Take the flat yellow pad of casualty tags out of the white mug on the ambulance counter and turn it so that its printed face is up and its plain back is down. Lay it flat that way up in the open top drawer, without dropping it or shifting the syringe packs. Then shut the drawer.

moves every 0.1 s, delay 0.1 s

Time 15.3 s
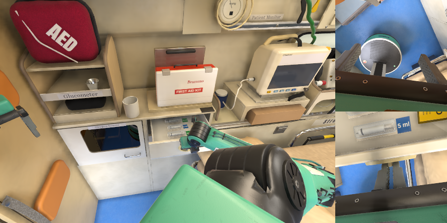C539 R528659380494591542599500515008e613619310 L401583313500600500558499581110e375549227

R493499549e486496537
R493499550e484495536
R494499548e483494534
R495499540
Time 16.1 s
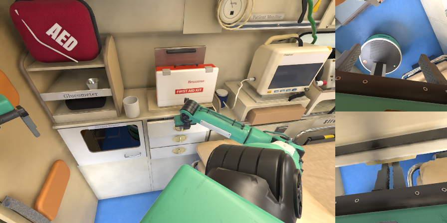C539 R523659413494591541599500516008e603615335 L402583313500600500558500581110e375549227

R501499509
R501499507
R501499505
R502499502
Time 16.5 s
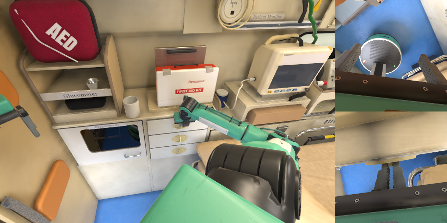C539 R523659417494591541599500516008e601614338 L402583313500600500558500581110e375549226

R502499502
hold
hold
R502499502501500500516
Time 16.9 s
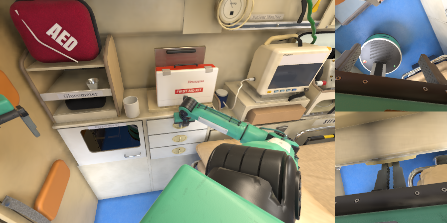C539 R522659418493591541599500516008e600614339 L402583313500600500558499581110e375549227

hold
hold
hold
R501499497501500500511 L500499498
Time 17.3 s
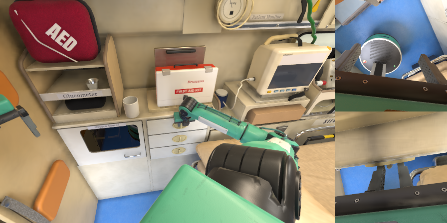C539 R522659418493591541599500516024e600614338 L402583313500600500558500581110e375549227

R502494488
R504488477500500500535
R504479470
R504472468
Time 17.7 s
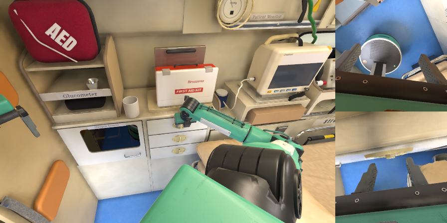C539 R524656412493591542599500515066e602614335 L402583313500600500558500581110e375549226

R504467469
R504464470
R504462469
R504465471e506495496
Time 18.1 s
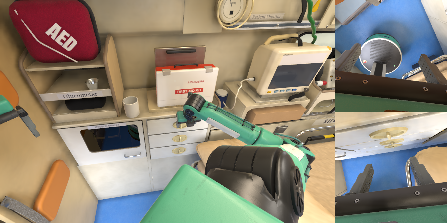C539 R525642400493591542599500515069e606614330 L402583313500600500558500581110e375549227

R503477481
R501491492 L500499498
hold
hold
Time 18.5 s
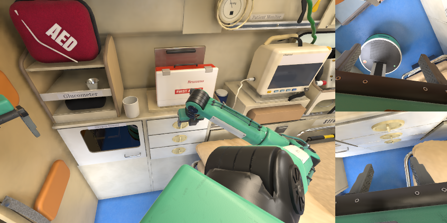C539 R526634393494591542599500515069e608613329 L402583313500600500558500581110e375549227

hold
hold
hold
hold
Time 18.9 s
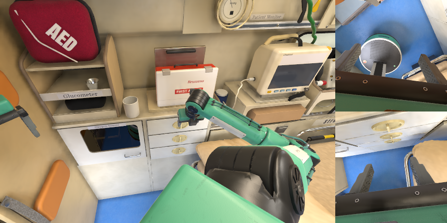C539 R526634393494591542599500515069e608613329 L402583313500600500558500581110e375549227

hold
hold
hold
hold
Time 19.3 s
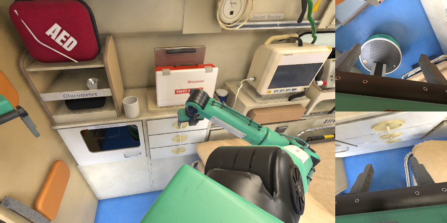C539 R526634393494591542599500515069e608613329 L402583313500600500558500581110e375549227

done
